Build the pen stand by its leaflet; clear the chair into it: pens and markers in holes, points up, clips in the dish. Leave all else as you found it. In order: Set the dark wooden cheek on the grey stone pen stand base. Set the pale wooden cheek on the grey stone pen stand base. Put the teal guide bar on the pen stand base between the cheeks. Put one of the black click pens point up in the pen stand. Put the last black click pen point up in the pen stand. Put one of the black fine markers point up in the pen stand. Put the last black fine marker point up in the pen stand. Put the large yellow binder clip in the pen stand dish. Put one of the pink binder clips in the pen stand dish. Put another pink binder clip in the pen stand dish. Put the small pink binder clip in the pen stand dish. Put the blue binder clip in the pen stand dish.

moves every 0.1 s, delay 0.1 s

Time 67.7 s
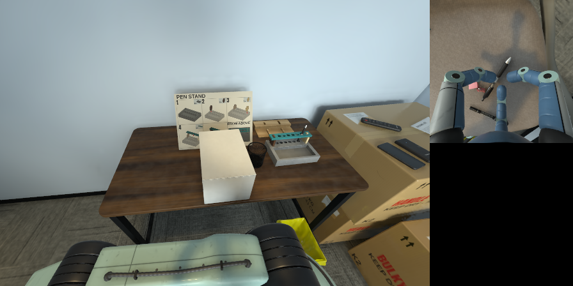C543 R372716243492599488484511598021t500482632i516510633m484510633e443598263 E442542

R496515502500501500500m495502500
R496518502i502501500
R496516502
R497514501
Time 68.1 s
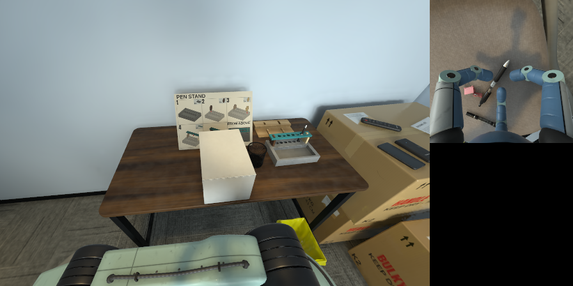C543 R371721243492599488485511598033t500476632i521512633m479512633e443604263 E442542

R499511500
R500508500
R500505500
hold
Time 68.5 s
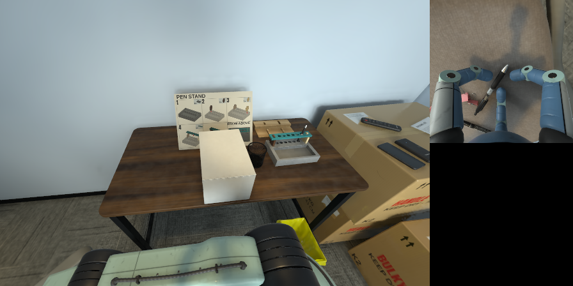C543 R371726243492599488485511598033t500475632i521512633m479512633e443610263 E442542

R500501500
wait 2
Rt500506500i496497500m504498500
hold
Ri496497500m504498500
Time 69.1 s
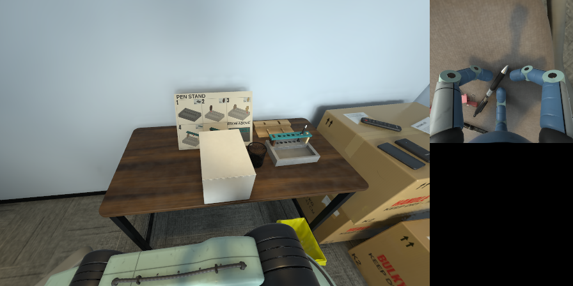C543 R370727243491599488485511598031t500477632i521512633m479512632e443611263 E442542

Rt500503500i496498500m504498500
Rt500503500i496498500m504498500
Ri496498500m504498500
Rt500503500i496498500m504498500
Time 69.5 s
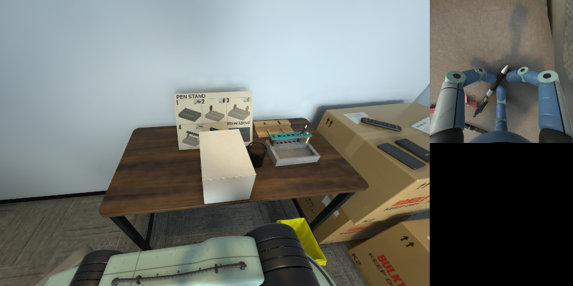C543 R371727243491599488485511598020t500482632i516509633m484509633e443611263 E442542

Rt500504500i496498500m504497500
Rt500504500i496498500m504497500
Rt500499500i495497500m504497500
Ri495496499m505497499
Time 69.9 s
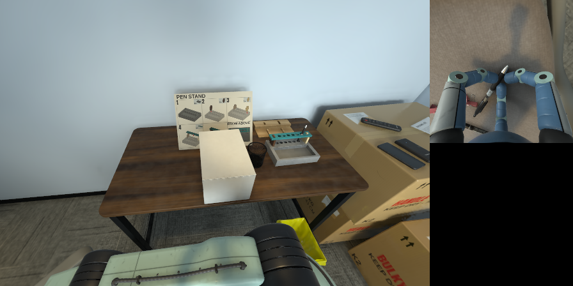C543 R370727243491599488485511598012t500485633i511507633m489507633e443611263 E442542

Ri495496499m505497499
Ri495496499m505497499
Rm505497499
Rt500503498i498498497m502498497
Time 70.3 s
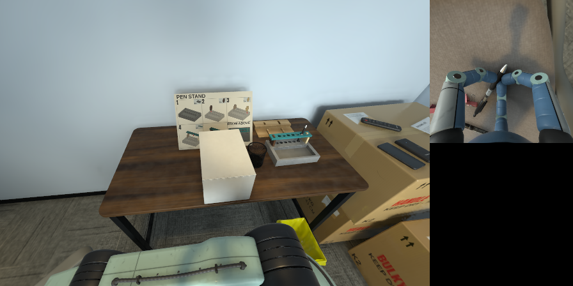C543 R370727243491599488485511598007t500483633i507505634m492505633e443611263 E442542

Rt500505497i495496495m505497495
R500499500t500507496i493495493m507496493
R501492499
R502484499
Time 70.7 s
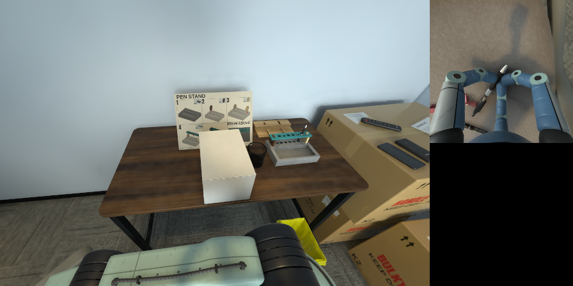C543 R371727243491599488485511598006t500483633i506505633m493505633e443611263 E442542

R506475499
R511468501501501498500
R520462507502501494500
R529460514503501491500
